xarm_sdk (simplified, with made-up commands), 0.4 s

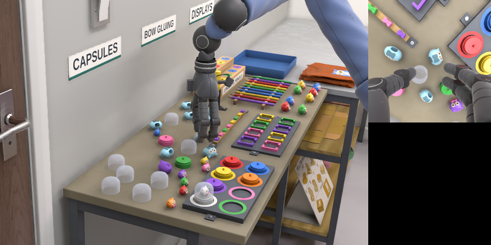R 438 -663 855, 0 1 -100, 51 86 1, 52, tips 0 -38 177, 15 36 178, -15 36 178. Base. Camera 1520 265 1452, -68 -63 -37, -69 72 5
arm.set_servo_cartesian([437.6, -662.6, 855.4, 179.1, -0.2, 149.5])
arm.set_gripper_position(287)
arm.move_thumb(0.0, -37.8, 176.7)
arm.move_index(15.2, 36.1, 178.0)
arm.move_middle(-15.2, 36.2, 178.0)
base.move(0.0, 0.0, 0.0)

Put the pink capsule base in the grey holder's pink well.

arm.set_servo_cartesian([451.2, -759.1, 856.9, 180.0, 0.5, 146.2])
arm.set_gripper_position(289)
arm.move_thumb(0.0, -37.3, 176.7)
arm.move_middle(-15.2, 36.3, 177.9)
base.move(0.0, 0.1, 0.0)
